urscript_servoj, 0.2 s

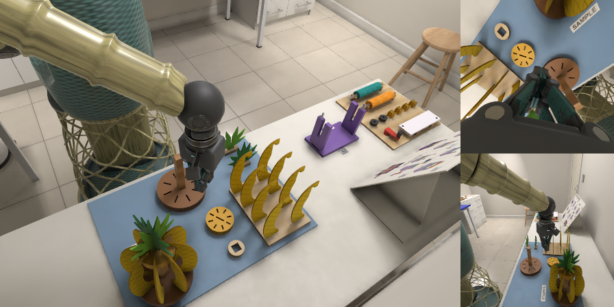R joints 132 2 54 99 136 58 117, 636 180 155, -2 3 -100, -75 -66 0, 0. Torso joints 532. Camera 1047 52 760, -59 27 -76, 36 93 5
servoj([2.3066, 0.0427, 0.9387, 1.7341, 2.3757, 1.0101, 2.0485])
rq_move(255)
set_torso([0.532])

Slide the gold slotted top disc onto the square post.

servoj([2.2916, 0.0122, 0.9085, 1.7111, 2.3863, 0.9792, 2.1265])
rq_move(164)
